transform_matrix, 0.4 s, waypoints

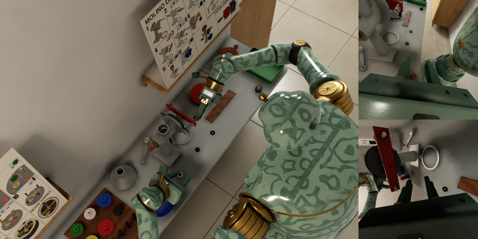R 478 -52 906, -2 80 -61, 22 -59 -78, 32. L 370 182 934, -1 -79 -61, -100 2 0, 37. Base. Camera -13 539 2315, 34 -34 -88, -79 -61 -7
right matrix: 0.976 0.216 -0.018 0.478 0.145 -0.589 0.795 -0.052 0.161 -0.779 -0.606 0.906; gripper: 0.032
left matrix: -0.010 -1.000 -0.014 0.370 -0.610 0.017 -0.793 0.182 0.793 0.000 -0.610 0.934; gripper: 0.037
base: 0.000 0.000 0.000

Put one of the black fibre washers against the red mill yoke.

right matrix: 0.935 0.354 -0.020 0.452 0.319 -0.817 0.481 -0.057 0.154 -0.456 -0.876 0.879
left matrix: -0.011 -1.000 -0.013 0.370 -0.610 0.017 -0.793 0.182 0.793 0.000 -0.610 0.934
